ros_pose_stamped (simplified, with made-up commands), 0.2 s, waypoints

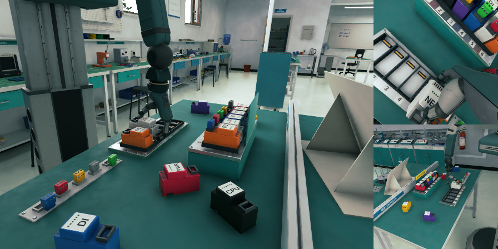R 445 100 851, -62 -24 -74, 68 29 -67, 69, tips 15 5 124, 21 89 125, 4 90 125. Base. Camera 1058 -343 1128, -66 67 -34, 71 71 3
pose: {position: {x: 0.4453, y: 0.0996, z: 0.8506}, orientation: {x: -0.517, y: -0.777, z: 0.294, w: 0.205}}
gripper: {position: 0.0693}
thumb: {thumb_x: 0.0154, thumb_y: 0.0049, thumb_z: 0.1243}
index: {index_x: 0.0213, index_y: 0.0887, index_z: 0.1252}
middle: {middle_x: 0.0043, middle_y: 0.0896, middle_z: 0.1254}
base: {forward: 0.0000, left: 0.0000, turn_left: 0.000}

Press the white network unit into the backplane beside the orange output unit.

pose: {position: {x: 0.4476, y: 0.1008, z: 0.8447}, orientation: {x: -0.517, y: -0.777, z: 0.296, w: 0.205}}
gripper: {position: 0.0547}
thumb: {thumb_x: 0.0170, thumb_y: 0.0339, thumb_z: 0.1215}
index: {index_x: 0.0208, index_y: 0.0710, index_z: 0.1246}
middle: {middle_x: 0.0043, middle_y: 0.0793, middle_z: 0.1241}
